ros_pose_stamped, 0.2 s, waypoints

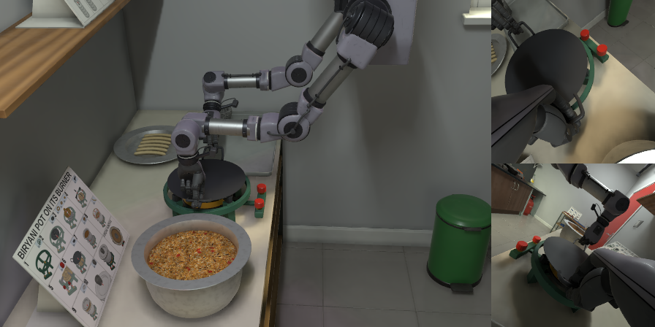R 519 -68 135, -2 26 -97, 1 97 26, 0, tips 15 44 123, 21 50 125, 5 46 123, -12 43 56, -28 40 51. L 519 275 138, -2 58 -82, 1 82 58, 0, tips 15 -47 121, 21 -53 125, 5 -47 124, -12 -43 56, -28 -40 51. Base. Camera 175 1686 1122, 12 -85 -51, -99 -11 -4
right_pose: {position: {x: 0.5189, y: -0.0678, z: 0.1347}, orientation: {x: -0.004, y: -0.992, z: -0.129, w: 0.013}}
right_gripper: {position: 0.0000}
right_thumb: {thumb_x: 0.0150, thumb_y: 0.0438, thumb_z: 0.1227}
right_index: {index_x: 0.0207, index_y: 0.0505, index_z: 0.1247}
right_middle: {middle_x: 0.0050, middle_y: 0.0457, middle_z: 0.1230}
right_ring: {ring_x: -0.0118, ring_y: 0.0429, ring_z: 0.0559}
right_little: {little_x: -0.0278, little_y: 0.0402, little_z: 0.0506}
left_pose: {position: {x: 0.5194, y: 0.2755, z: 0.1378}, orientation: {x: -0.003, y: -0.953, z: -0.303, w: 0.012}}
left_gripper: {position: 0.0000}
left_thumb: {thumb_x: 0.0147, thumb_y: -0.0469, thumb_z: 0.1215}
left_index: {index_x: 0.0210, index_y: -0.0533, index_z: 0.1247}
left_middle: {middle_x: 0.0050, middle_y: -0.0475, middle_z: 0.1235}
left_ring: {ring_x: -0.0118, ring_y: -0.0426, ring_z: 0.0555}
left_little: {little_x: -0.0277, little_y: -0.0398, little_z: 0.0510}
base: {forward: 0.0000, left: 0.0000, turn_left: 0.000}

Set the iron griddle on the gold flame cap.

right_pose: {position: {x: 0.5221, y: -0.0651, z: 0.1326}, orientation: {x: -0.002, y: -0.991, z: -0.132, w: 0.009}}
right_thumb: {thumb_x: 0.0185, thumb_y: 0.0628, thumb_z: 0.1132}
right_index: {index_x: 0.0202, index_y: 0.0399, index_z: 0.1197}
right_middle: {middle_x: 0.0050, middle_y: 0.0377, middle_z: 0.1180}
right_ring: {ring_x: -0.0116, ring_y: 0.0426, ring_z: 0.0559}
right_little: {little_x: -0.0274, little_y: 0.0397, little_z: 0.0510}
left_pose: {position: {x: 0.5219, y: 0.2736, z: 0.1349}, orientation: {x: -0.002, y: -0.953, z: -0.303, w: 0.011}}
left_gripper: {position: 0.0001}
left_thumb: {thumb_x: 0.0177, thumb_y: -0.0644, thumb_z: 0.1125}
left_index: {index_x: 0.0205, index_y: -0.0423, index_z: 0.1202}
left_middle: {middle_x: 0.0050, middle_y: -0.0385, middle_z: 0.1185}
left_ring: {ring_x: -0.0116, ring_y: -0.0422, ring_z: 0.0559}
left_little: {little_x: -0.0273, little_y: -0.0393, little_z: 0.0513}
base: {forward: -0.0001, left: 0.0000, turn_left: 0.000}
